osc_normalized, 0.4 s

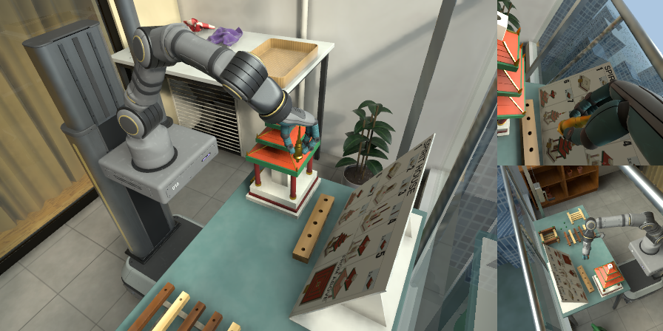R 566 -4 284, 0 0 -100, 71 71 0, 12, tips 13 25 104, 18 51 105, 4 49 105. Camera 784 -498 708, -44 62 -66, 85 52 -8

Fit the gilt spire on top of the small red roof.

[-0.301, 0.377, 0.333, -0.001, 0.007, 0.012, 1.00, 0.000, 0.000, 0.000, 0.000, 0.000, 0.000, 0.000, 0.000, 0.000]
